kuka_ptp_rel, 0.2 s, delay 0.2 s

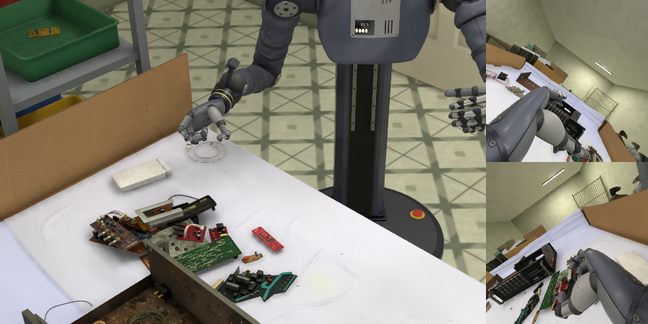R joints -27 10 29 137 5 -38 90, 431 -417 162, 93 22 -31, 26 -96 11, 31, tips 16 14 111, 16 77 109, 6 44 74, -10 40 66, -22 39 59. L joints 43 19 -5 92 87 -61 33, 620 105 372, -7 -99 -13, -96 10 -25, 96, tips 15 12 123, 21 -106 124, 4 -106 125, -13 -107 122, -28 -104 102. Torso joints 615. Camera 2024 -220 1213, -82 -6 -57, -4 100 -5

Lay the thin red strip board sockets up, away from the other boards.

R: PTP_REL {A1 5.87, A2 1.76, A3 -6.31, A4 -3.90, A5 -2.84, A6 -7.07, A7 -3.18}
R: GRIP(25.0)
R: SET_thumb({thumb_x 0.4, thumb_y 1.0, thumb_z -0.8})
L: PTP_REL {A1 -0.04, A2 0.00, A3 -0.03, A4 0.13, A5 -0.07, A6 0.03, A7 0.08}
